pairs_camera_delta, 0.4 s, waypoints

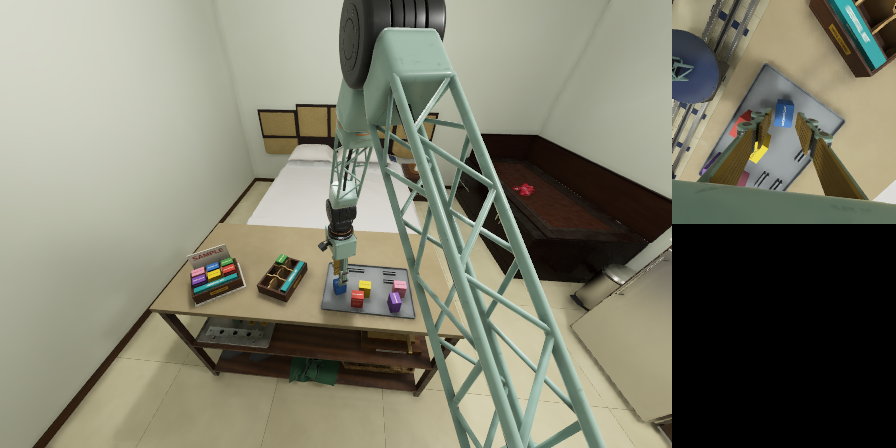R 16 218 949, 0 79 62, -35 -58 74, 49. Camera 1665, 0 -79 -61

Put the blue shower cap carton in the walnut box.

position x=+1 y=+16 z=+13 rotation rx=+0.0 ry=-0.6 rz=-0.4
